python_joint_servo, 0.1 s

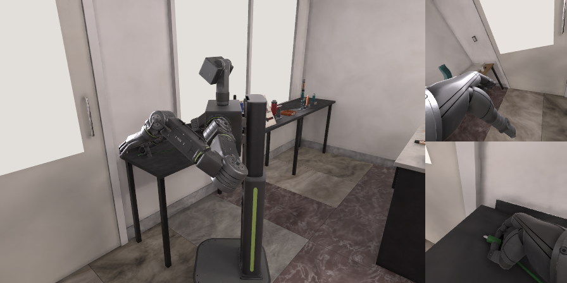R joints 37 49 -42 57 60 -28 49, 635 -453 0, 34 41 -85, 77 -63 1, 1, tips 14 29 90, 15 49 91, 6 37 54, -9 35 48, -18 34 44. L joints 129 107 -96 134 91 -73 42, 379 350 351, 17 -31 -94, -98 -12 -14, 81, tips 13 10 103, 18 -89 104, 3 -90 105, -11 -90 102, -24 -88 86. Torso joints 689. Base. Camera 42 1290 743, 4 -94 -34, -100 -4 -1
right.servo_j([0.644, 0.864, -0.735, 0.991, 1.044, -0.483, 0.848])
right.gripper.move(0.001)
right.move_thumb(0.014, 0.029, 0.090)
right.move_index(0.015, 0.049, 0.091)
right.move_middle(0.006, 0.037, 0.054)
right.move_ring(-0.009, 0.035, 0.048)
right.move_little(-0.018, 0.034, 0.044)
left.servo_j([2.250, 1.862, -1.679, 2.340, 1.583, -1.278, 0.737])
left.gripper.move(0.081)
left.move_thumb(0.013, 0.010, 0.103)
left.move_index(0.018, -0.089, 0.104)
left.move_middle(0.003, -0.090, 0.105)
left.move_ring(-0.011, -0.090, 0.102)
left.move_little(-0.024, -0.088, 0.086)
torso.move(0.689)
base.move(0.000, 0.000, 0.000)

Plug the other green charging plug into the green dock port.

right.servo_j([0.638, 0.875, -0.732, 1.011, 1.036, -0.490, 0.864])
right.gripper.move(0.000)
right.move_thumb(0.017, 0.048, 0.078)
right.move_index(0.019, 0.031, 0.079)
right.move_middle(0.006, 0.037, 0.053)
right.move_ring(-0.009, 0.035, 0.047)
right.move_little(-0.018, 0.035, 0.044)
